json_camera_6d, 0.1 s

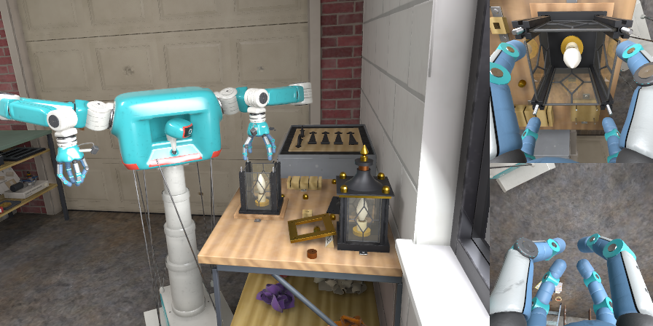R -574 62 1315, 6 95 30, -72 25 -65, 22, tips 0 -18 123, 18 0 124, 0 18 124, -17 0 123. L 56 -35 1481, 6 95 30, -84 21 -50, 116, tips 0 64 123, 65 0 123, 0 -65 123, -65 0 123. Base. Camera 645, -6 -95 -30
{"right": {"position": [-0.574, 0.062, 1.315], "rotation": [0.689, 0.177, -0.703, -0.722, 0.249, -0.645], "gripper": 0.022, "thumb": [0.000, -0.018, 0.123], "index": [0.018, 0.000, 0.124], "middle": [0.000, 0.018, 0.124], "ring": [-0.017, 0.000, 0.123]}, "left": {"position": [0.056, -0.035, 1.481], "rotation": [0.538, 0.217, -0.815, -0.841, 0.212, -0.498], "gripper": 0.116, "thumb": [0.000, 0.064, 0.123], "index": [0.065, 0.000, 0.123], "middle": [0.000, -0.065, 0.123], "ring": [-0.065, 0.000, 0.123]}, "base": [0.000, 0.000, 0.000]}

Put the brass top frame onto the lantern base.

{"right": {"position": [-0.574, 0.062, 1.315], "rotation": [0.689, 0.177, -0.703, -0.722, 0.249, -0.646], "gripper": 0.022, "thumb": [0.000, -0.018, 0.123], "index": [0.018, 0.000, 0.124], "middle": [0.000, 0.018, 0.124], "ring": [-0.018, 0.000, 0.123]}, "left": {"position": [0.057, -0.026, 1.488], "rotation": [0.537, 0.220, -0.815, -0.841, 0.212, -0.497], "gripper": 0.116, "thumb": [0.000, 0.065, 0.123], "index": [0.065, 0.000, 0.123], "middle": [0.000, -0.065, 0.123], "ring": [-0.065, 0.000, 0.123]}, "base": [0.000, 0.000, 0.000]}
